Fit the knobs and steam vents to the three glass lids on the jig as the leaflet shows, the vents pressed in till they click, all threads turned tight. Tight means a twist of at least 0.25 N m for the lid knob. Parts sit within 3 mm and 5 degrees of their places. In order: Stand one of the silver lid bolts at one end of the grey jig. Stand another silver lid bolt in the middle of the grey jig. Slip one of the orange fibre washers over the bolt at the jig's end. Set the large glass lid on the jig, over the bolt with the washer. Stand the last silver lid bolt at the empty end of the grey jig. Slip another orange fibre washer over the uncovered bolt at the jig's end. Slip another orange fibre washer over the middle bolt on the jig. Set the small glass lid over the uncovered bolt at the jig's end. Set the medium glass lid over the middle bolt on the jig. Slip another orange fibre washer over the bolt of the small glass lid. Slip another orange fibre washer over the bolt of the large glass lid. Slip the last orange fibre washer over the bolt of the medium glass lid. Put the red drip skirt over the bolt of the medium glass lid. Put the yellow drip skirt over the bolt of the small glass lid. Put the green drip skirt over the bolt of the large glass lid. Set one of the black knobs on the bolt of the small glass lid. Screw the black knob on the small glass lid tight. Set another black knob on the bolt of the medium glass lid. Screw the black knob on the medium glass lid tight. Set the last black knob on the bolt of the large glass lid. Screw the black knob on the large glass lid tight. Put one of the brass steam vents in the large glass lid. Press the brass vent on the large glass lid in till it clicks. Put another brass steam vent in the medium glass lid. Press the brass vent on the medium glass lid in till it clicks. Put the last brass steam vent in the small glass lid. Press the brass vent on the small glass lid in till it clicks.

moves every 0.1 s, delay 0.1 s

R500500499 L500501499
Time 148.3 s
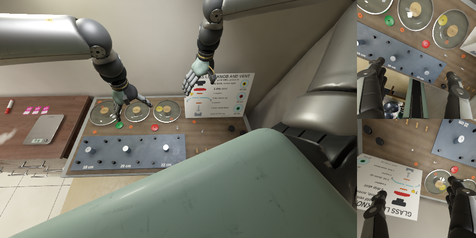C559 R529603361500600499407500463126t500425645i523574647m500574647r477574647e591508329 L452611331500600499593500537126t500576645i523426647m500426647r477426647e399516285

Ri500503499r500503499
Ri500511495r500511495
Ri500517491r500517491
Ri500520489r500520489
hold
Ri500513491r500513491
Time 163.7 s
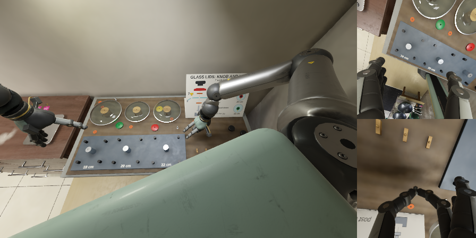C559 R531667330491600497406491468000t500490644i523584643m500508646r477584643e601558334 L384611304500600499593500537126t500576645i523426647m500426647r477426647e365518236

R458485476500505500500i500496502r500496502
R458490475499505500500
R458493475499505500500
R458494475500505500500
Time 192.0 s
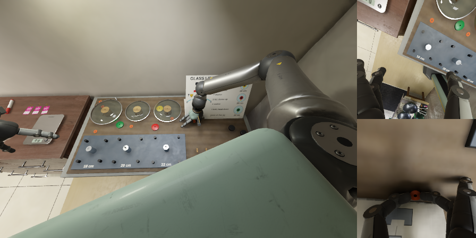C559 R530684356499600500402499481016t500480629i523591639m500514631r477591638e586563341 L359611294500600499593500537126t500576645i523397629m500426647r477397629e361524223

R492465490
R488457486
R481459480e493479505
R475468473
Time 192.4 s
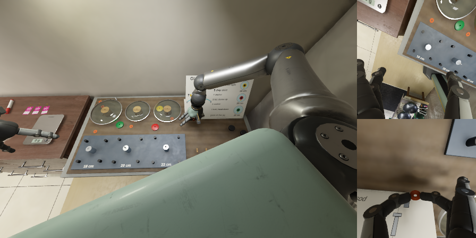C559 R527669352500600500402500481016t500480629i523589640m500514631r477587642e588557341 L359611293500600499593500537126t500576645i523397629m500426647r477397629e361524222

R470480467
R466490464
R465496462
R464497461e457503509
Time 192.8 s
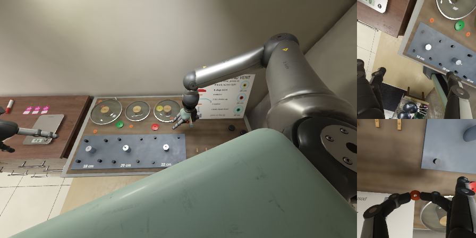C559 R514659339500600500402500481016t500480629i523589640m500514631r477586642e579553345 L359611294500600499593500537126t500576645i523397629m500426647r477397629e361524223

R464497461e454503507
R464497461e451505504
R465497461e451502502
R466498463e446492499
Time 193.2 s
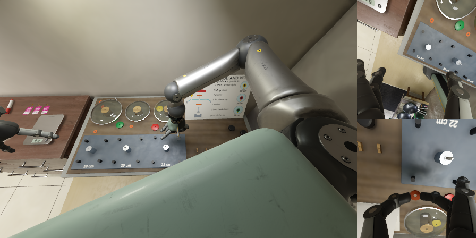C559 R498657323500600500402500481016t500480629i523589640m500514631r477586642e559556348 L359611293500600499593500537126t500576645i523397629m500426647r477397629e361524223

R469501467e450494496
R474505472e461503494
R486509483
R497510494
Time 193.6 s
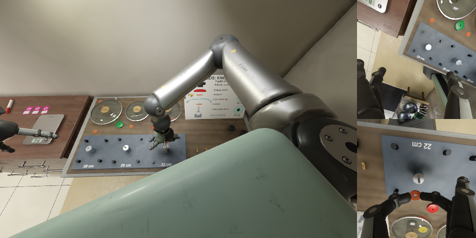C559 R484658309501600500402501481016t500480629i523589640m500514631r477586642e538555347 L359611294500600500593500537126t500576645i523397629m500426647r477397629e362524223

R502507499
hold
hold
hold
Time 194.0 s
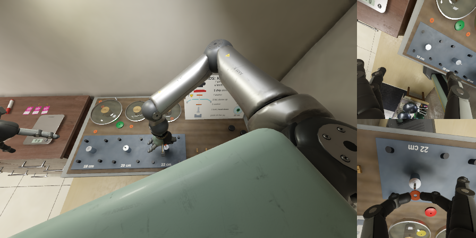C559 R483660307500600500402500481016t500480629i523589640m500514631r477586642e535558346 L359611293500600499593500537126t500576645i523397629m500426647r477397629e361524223

hold
R501501500
hold
hold
R502502498
